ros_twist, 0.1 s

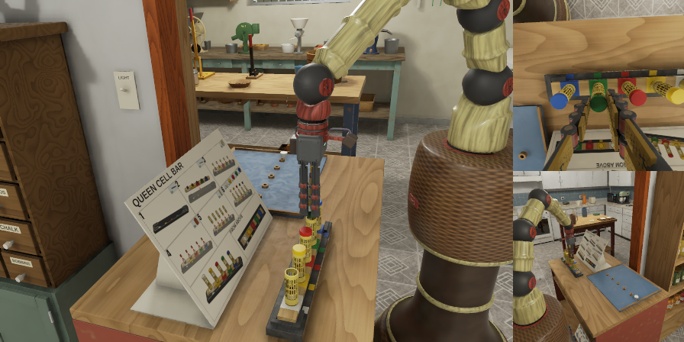R 599 312 146, 0 0 -100, 36 93 0, 26. Base. Camera 750 1093 595, -3 -91 -42, -100 5 -4

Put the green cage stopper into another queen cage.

twist: {linear: {x: -0.003, y: -0.002, z: -0.023}, angular: {x: 0.00, y: 0.00, z: 0.00}}
gripper: {position: 0.018}
cmd_vel: {linear: {x: 0.000, y: 0.000}, angular: {z: 0.00}}
